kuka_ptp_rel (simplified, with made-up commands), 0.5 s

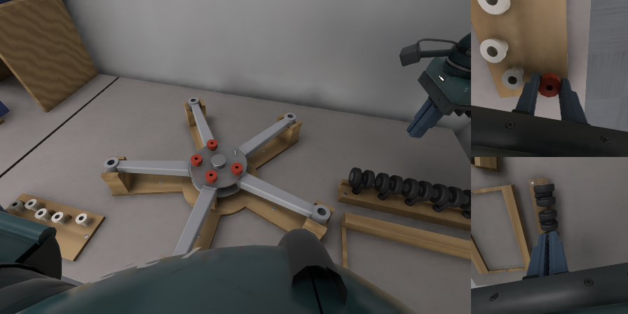R joints 103 44 -98 86 -80 92 -54, 516 -244 235, -2 1 -100, 100 9 -2, 3. L joints 111 120 -123 93 78 -76 48, 181 637 36, 0 1 -100, -94 33 1, 27. Torso joints 406. Base. Head 15 49. Camera 105 20 531, 63 17 -76, 26 -97 0

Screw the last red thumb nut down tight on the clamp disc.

R: PTP_REL {A1 0.07, A2 -0.13, A3 0.03, A4 -0.17, A5 0.06, A6 0.13, A7 -0.03}
R: GRIP(6.5)
L: PTP_REL {A1 -1.83, A2 -0.64, A3 14.61, A4 13.15, A5 2.93, A6 -14.75, A7 13.23}
L: GRIP(16.7)
SET_torso({t1 -1.1})
